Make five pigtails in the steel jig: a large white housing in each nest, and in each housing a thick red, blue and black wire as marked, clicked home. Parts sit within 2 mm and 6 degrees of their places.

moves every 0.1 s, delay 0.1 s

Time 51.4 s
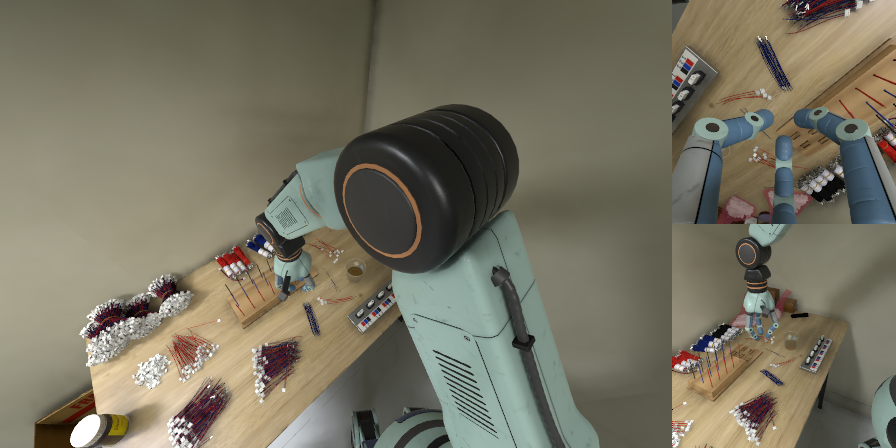C549 R473653329503600499423503563024t500480646i517510647m483510647e515531285

R463500504501537501500
R463501504501537500500
R463501505501537500500
R461501505502538501500
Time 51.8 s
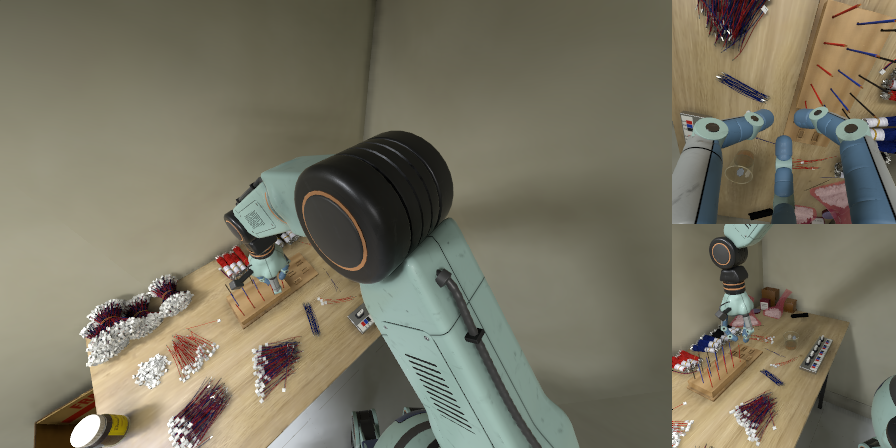C549 R456653331502600499469502595024t500480646i517510647m483510647e507538286

R460501505502538501500
R459502505501537501500
R457503505501537501500
R456504505501536501500
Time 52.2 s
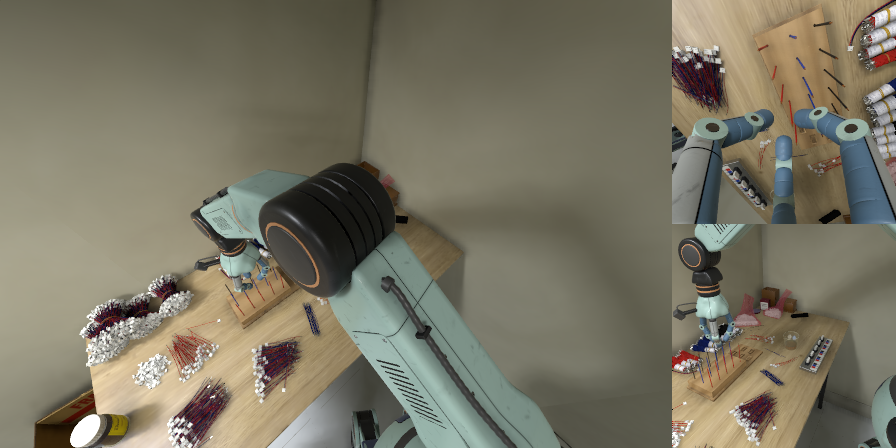C549 R439654333501600500526500597024t500480646i517510647m483510647e497547288

R456506505501535501500
R463509505501529501500
R472511504501522501500
R486507502501511501500
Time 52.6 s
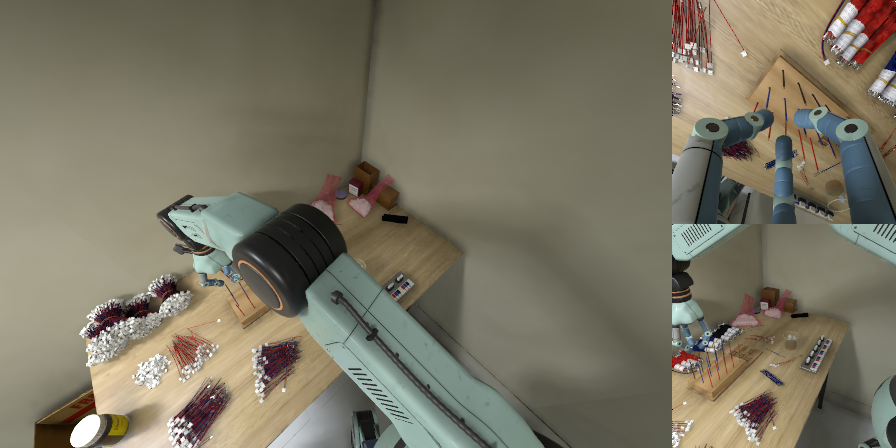C549 R420656335500600500570500572024t500480646i517510647m483510647e486563289

R496502500
hold
R501500500500500500500
hold
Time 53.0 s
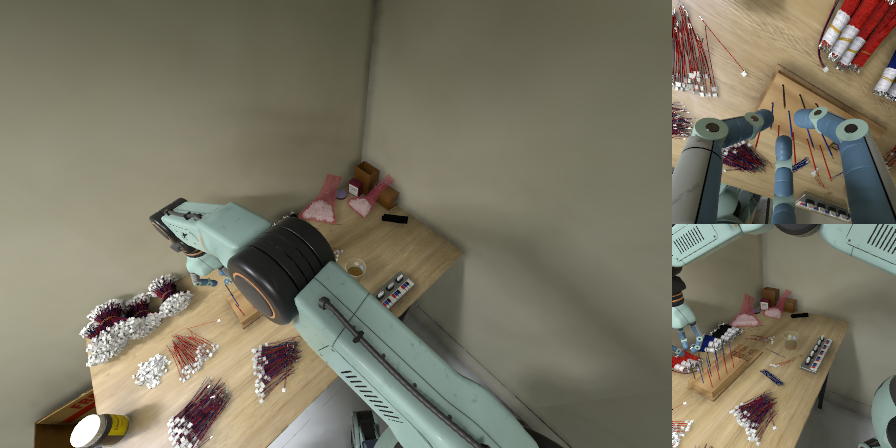C549 R417658336500600501577500564024t500480646i517510647m483510647e484567289

hold
R498506501t500504501i496498500m504498500
R497514502
R498522501t500505500i496498500m504498500
R499525501t500505498i493496497m507496497
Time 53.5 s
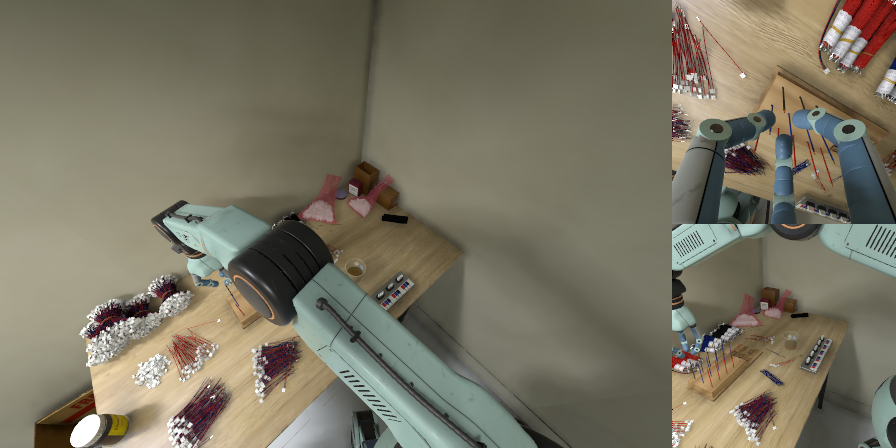C549 R416661336500600500577500564018t500483647i515509647m485509647e483569289

R500521501t500501500i499499500m501499500
R501513500
R500505500
hold
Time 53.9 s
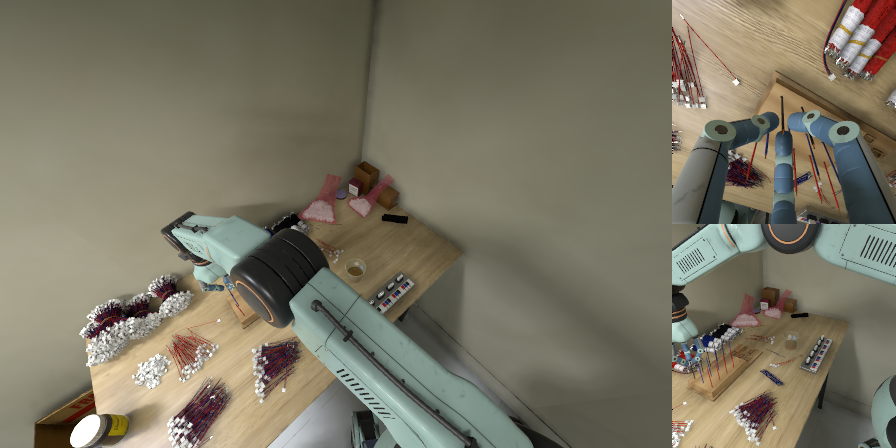C549 R416669336500600500577500564012t500485647i512507646m488507646e482574290

hold
Rt500507500i493496499m507496499
hold
hold
hold
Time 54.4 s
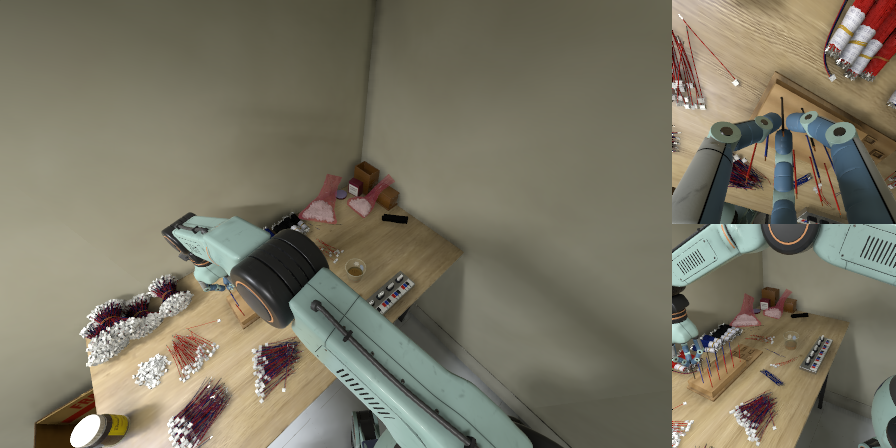C549 R416670336500600500577500564003t500490647i508505646m492504646e482575290

Rt500502499i497498499m503498498
Rt500503498i495498498m505498497
Rt500504498i494497497m506497497
Rt500505497i493497496m507497496
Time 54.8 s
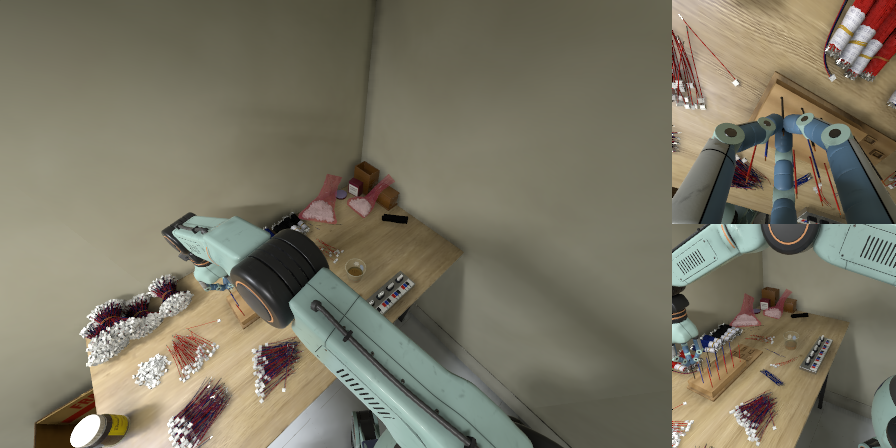C549 R416670336500600500577500564000t500491647i507504646m494503646e482575290

Ri493496495
Rt500506497i492496494m508497495
hold
hold
R501487500
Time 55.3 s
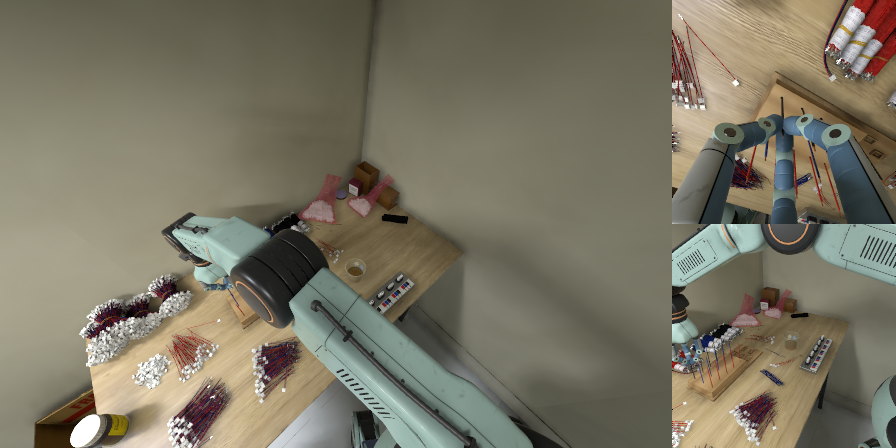C549 R416670336500600500577500564000t500492646i505504645m495504645e482575290

R501472500
R501455501
R503445502
R504438502
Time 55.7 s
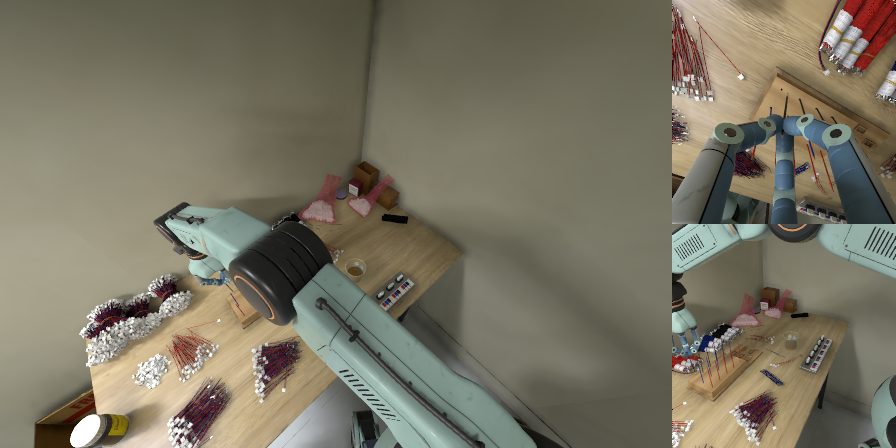C549 R416659336499600501577500564000t500492646i505504645m495504645e484568289

R506437502
R509436502
R515441503499499499500
R530455505499495499500
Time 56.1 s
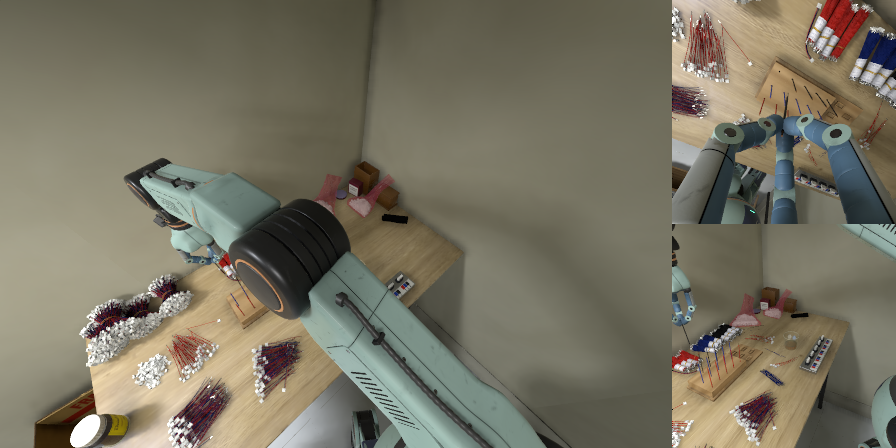C549 R419631337499600501577500564000t500492646i505504645m495504645e489556286

R547474506499489499500
R558487507500483499500
R562496508500479499500
R564500508499477499500
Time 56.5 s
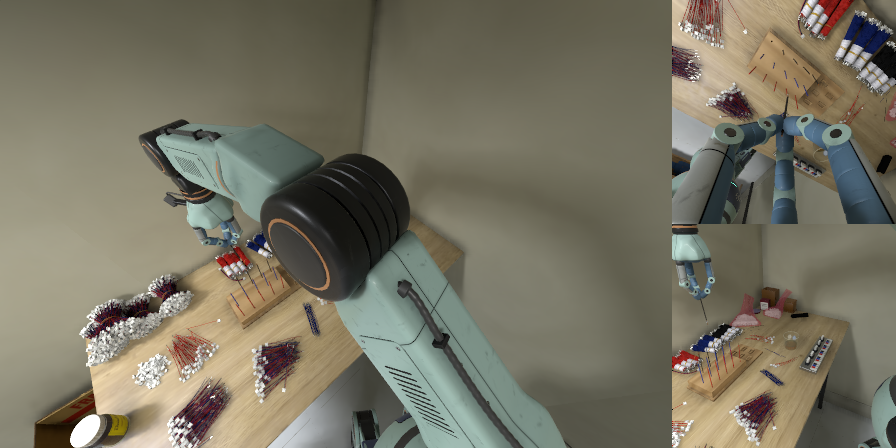C549 R438617340500600501566500576000t500492646i505504645m495504645e503539284

R563500508498476499500
R564500508499475499500
R564500508499474499500
R563499508499473499500
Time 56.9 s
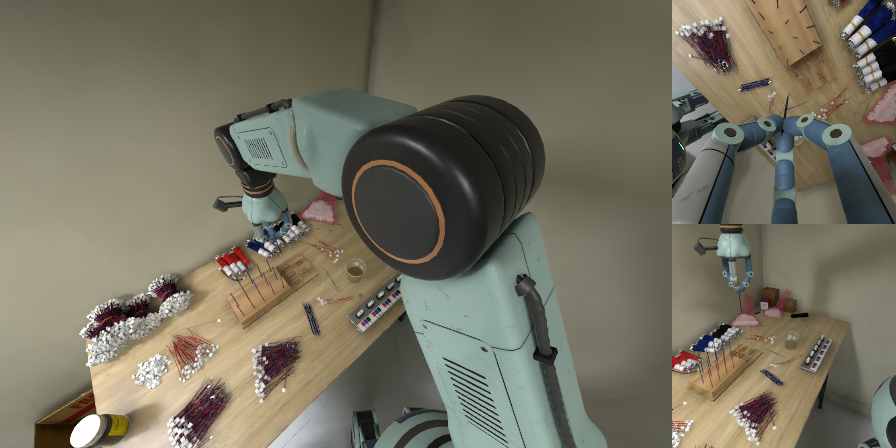C549 R466618343501600500534500594000t500492646i505504645m495504645e520527282

R563500508499472499500
R564501508499471499500
R564503508498471499500
R563505508498471499500
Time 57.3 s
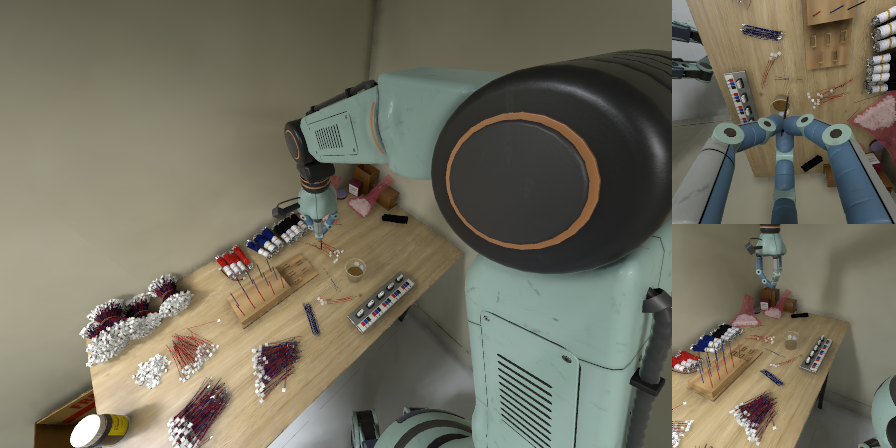C549 R494618346501600499492501600000t500492646i505504645m495504645e533520278

R562507509499472499500
R563511509499472499500
R562516508499472499500
R560522508499473499500
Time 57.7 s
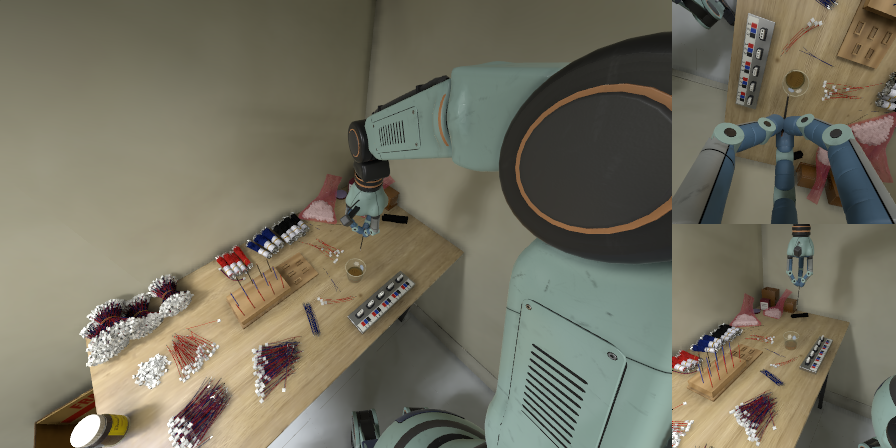C549 R522621349502600498451503587000t500492646i505504645m495504645e543518277

R556528508499474499500
R551537507499475499500
R544545506499476499500
R532552505499478499500
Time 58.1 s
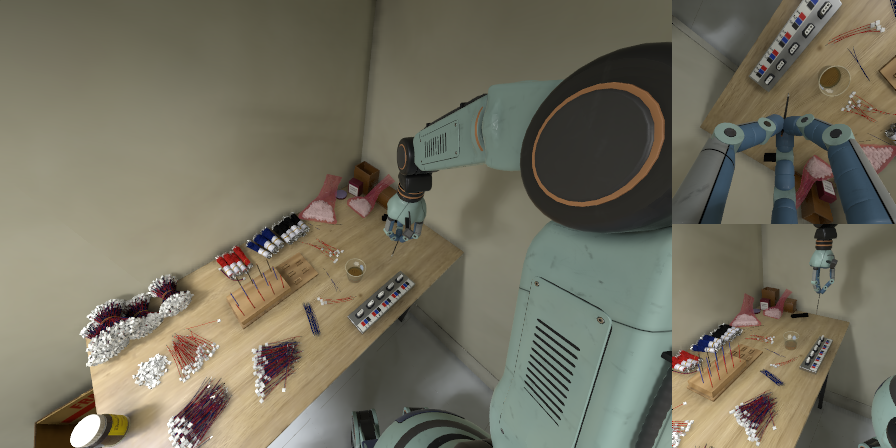C549 R547633352503600497421504561000t500492646i505504645m495504645e549521283

R519553503499482499500
R510546502500487499500
R503534501500493500500
R500519500500497500500
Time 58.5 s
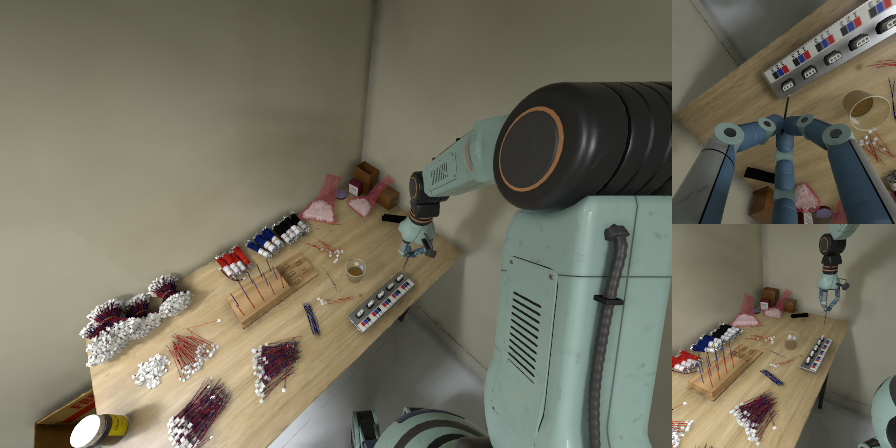C549 R557655353505600497407506537000t500492646i505504645m495504645e553530295

hold
hold
hold
R501502501502500497500
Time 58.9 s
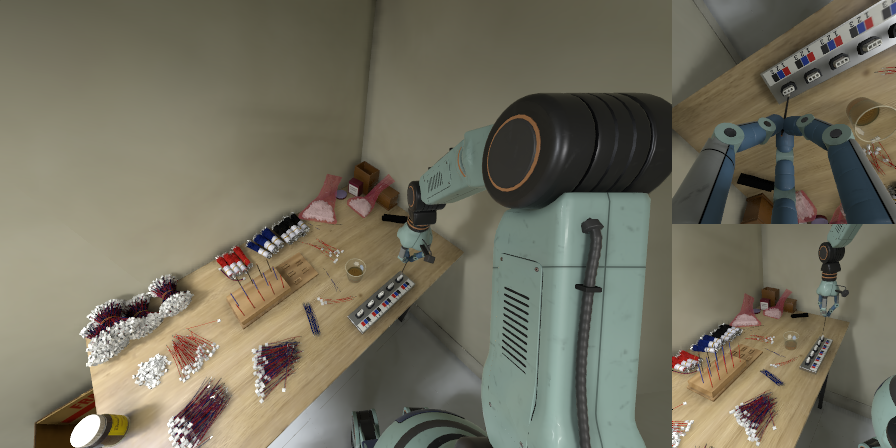C549 R557659353505600497406506535000t500492646i505504645m495504645e553532298

R501504502503500495500
R500505501
R500506500
R500507500
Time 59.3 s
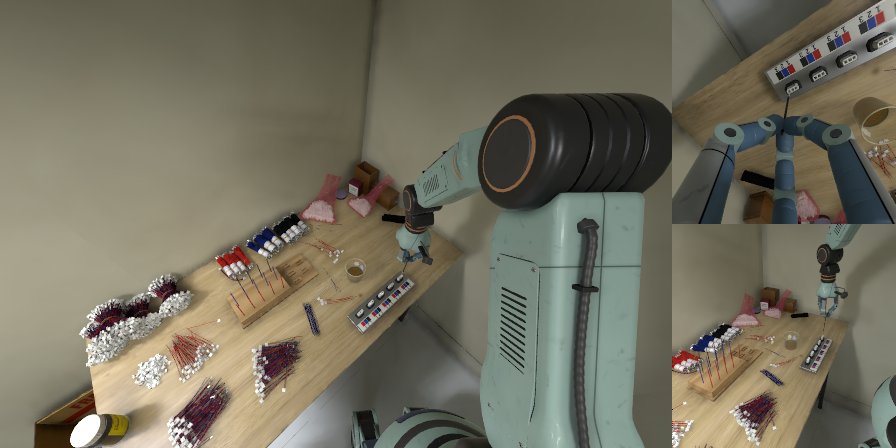C549 R558661354509600499407509535000t500492646i505504645m495504645e552532298

R500507500
R500505500
hold
hold
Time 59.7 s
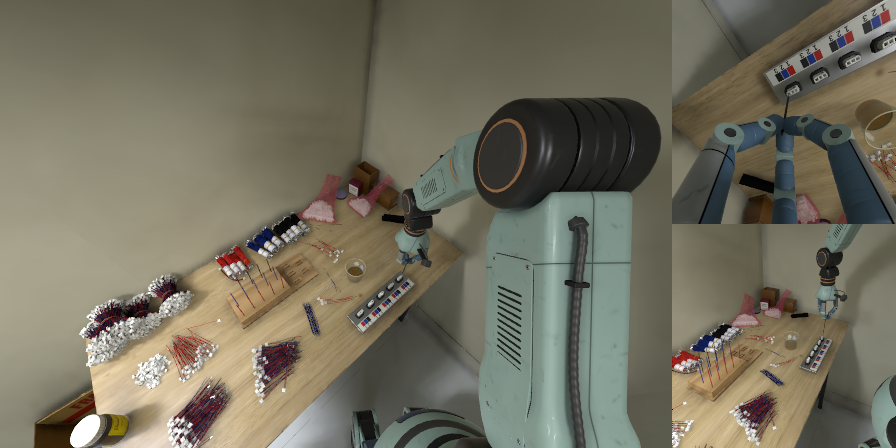C549 R558663354509600499407509535000t500492646i505504645m495504645e552534300

hold
hold
R500503500
R500505500
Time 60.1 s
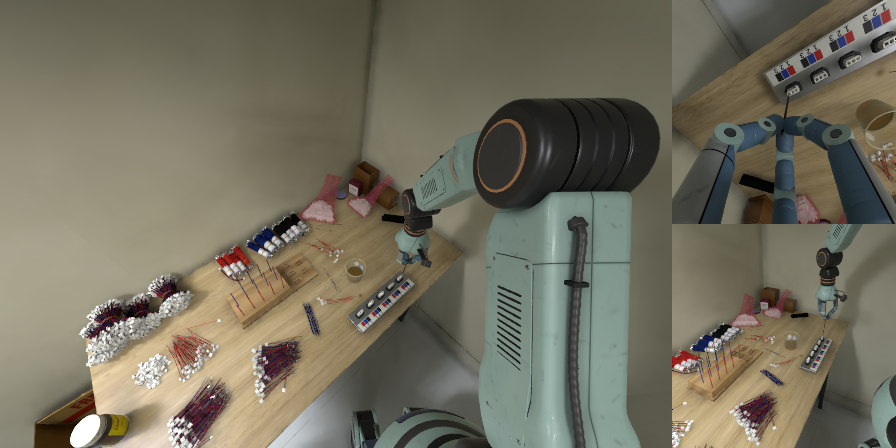C549 R558664354509600499407509535000t500492646i505504645m495504645e552534300

R500507500
R500507500
hold
R500503500
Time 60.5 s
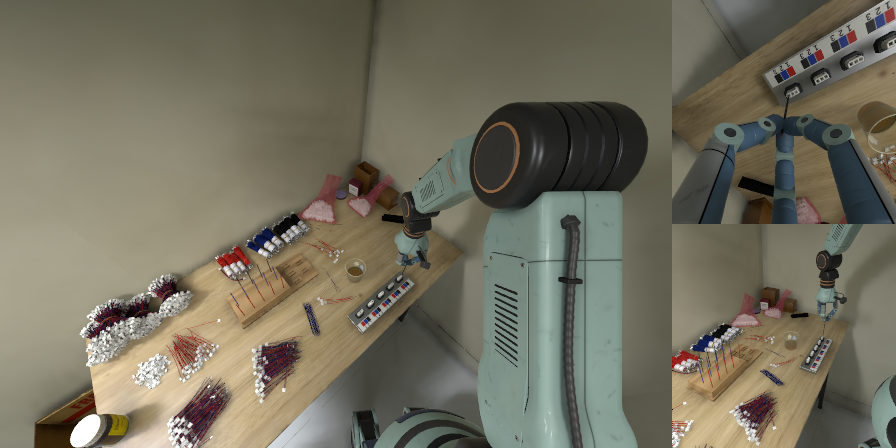C549 R558666354509600499407509535000t500492646i505504644m495504645e552535301

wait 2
Rt500501500i501499501m499499500
Rt500501500i501500500m499500500
Rt500499500i502500500m498501500
Rt500497499i503502499m497502499
R500499500t500496500i504502500m496502500
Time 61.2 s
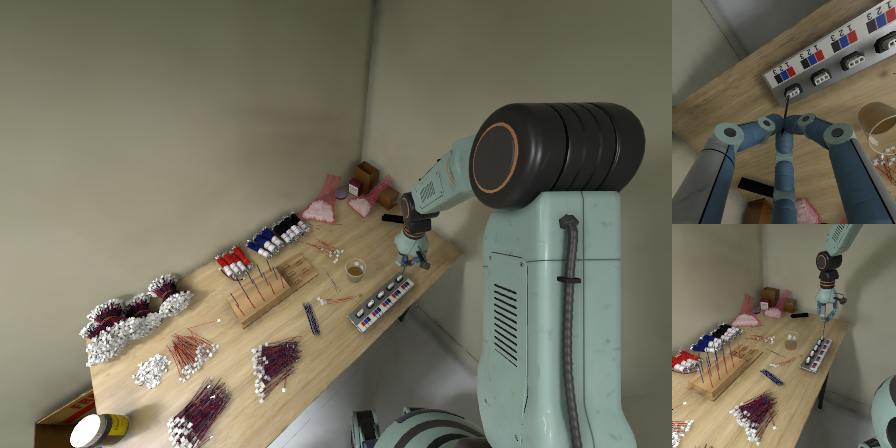C549 R558666354509600499407509535001t500490647i507504645m493505645e552536301

R499494500
R497482500500502500500t500497500i503501501m497501501
R492471499501505500500i502501501m497501501
R474473497501511500500i502501501
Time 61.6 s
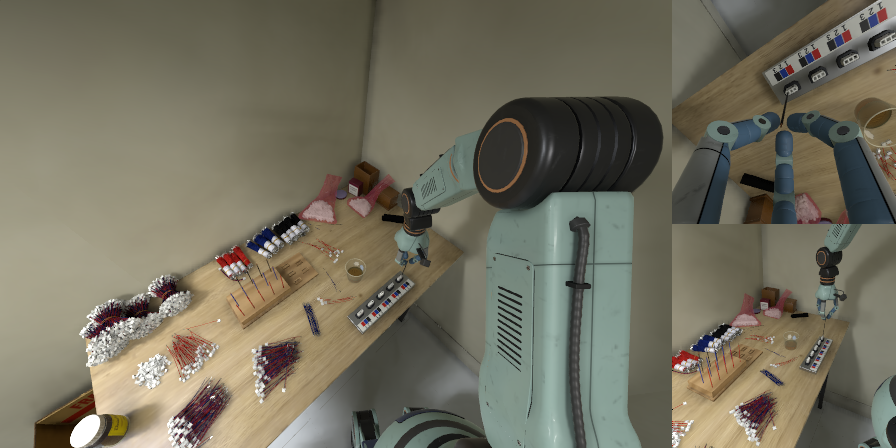C549 R557661354509600499408509537010t500486647i511506645m489506645e552533299

R455481495501517500500i502501501m498501501
R444490495502521501500i501501501m499501501
R441496495502524501500
R441499495502526501500
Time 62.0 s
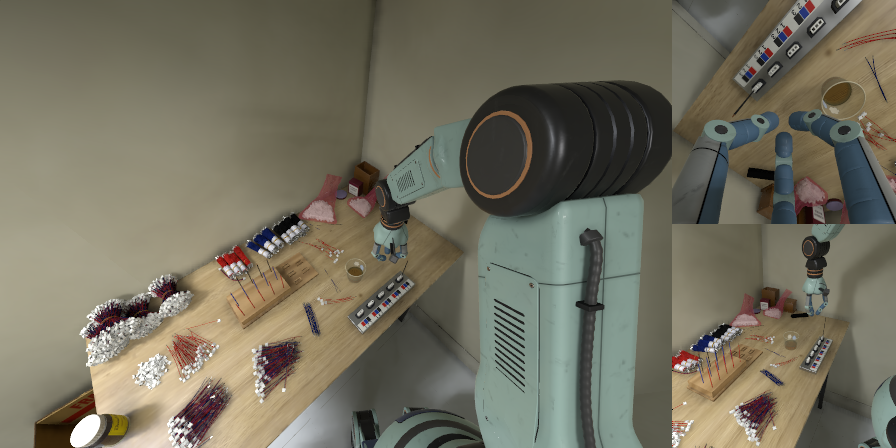C549 R537654352509600500421507561013t500486646i513507646m487507646e544529294

R442501494502526502500
R442501494502527502500
R441500494502529502500
R440500494502529502500
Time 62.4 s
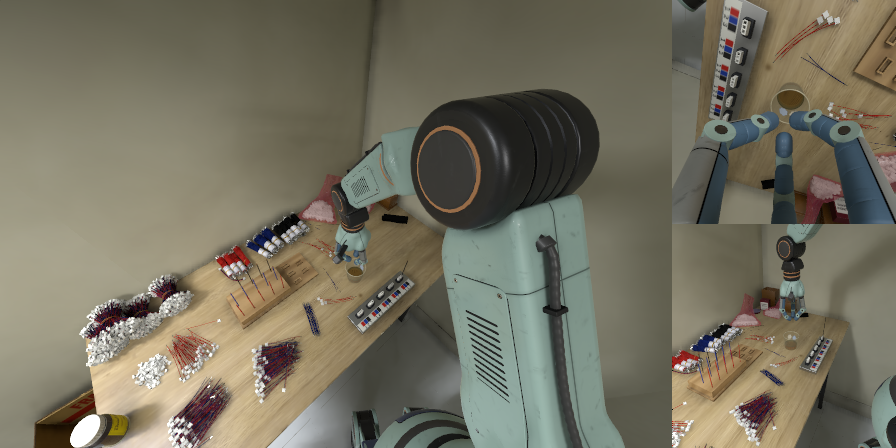C549 R511654349507600500452503588013t500486646i513507647m487508647e533530293

R440501494502529502500
R441501494502530502500
R441501494502530502500
R441500494501530502500
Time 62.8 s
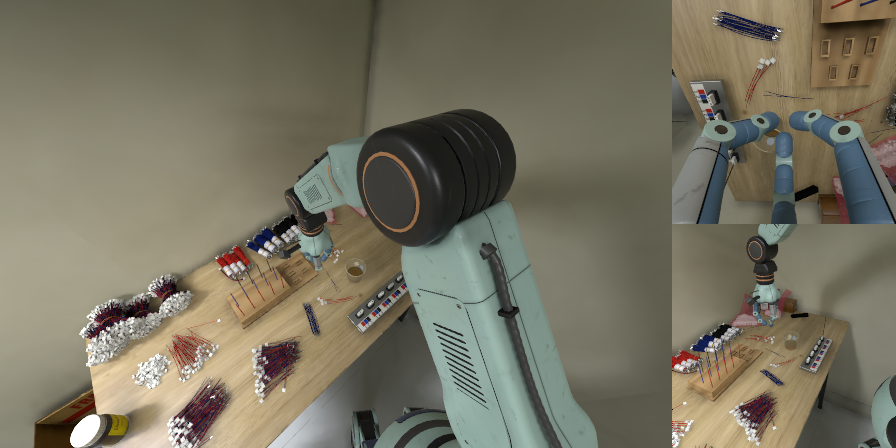C549 R484654347505600500495500600013t500486646i513507647m487508647e521535293

R441501495501529502500
R441502495501528502500
R441502494501527502500
R441502494501526502500
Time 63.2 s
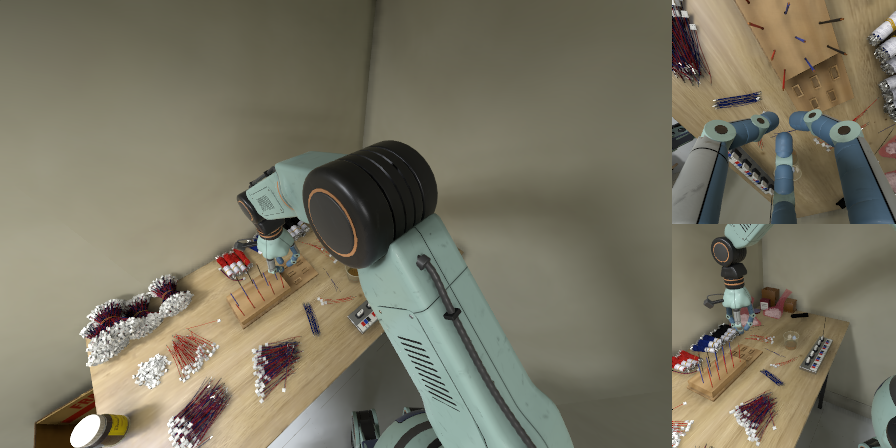C549 R458654344503600500537499593013t500486646i513507647m487508647e508542293

R441503494501525502500
R445505495501522502500
R450507495501519501500
R461509496501515501500
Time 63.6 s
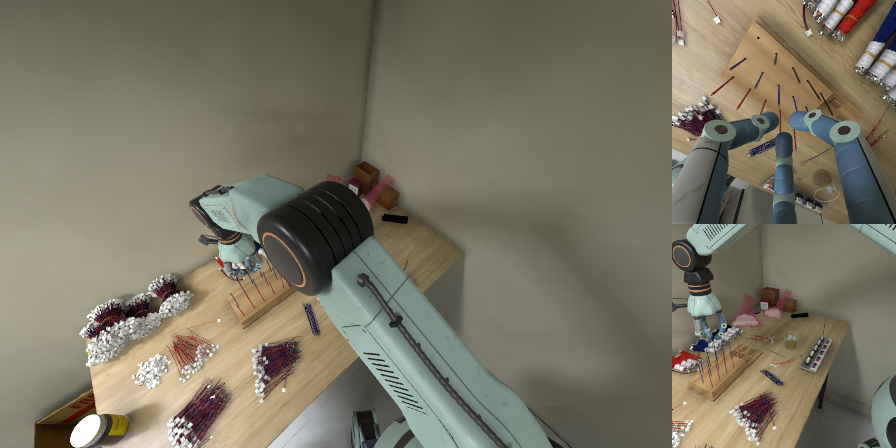C549 R433656342501600500568499574013t500486646i513507647m487508647e495555292

R473510497501510501500
R486506499501505501500
hold
R500500501500500501500
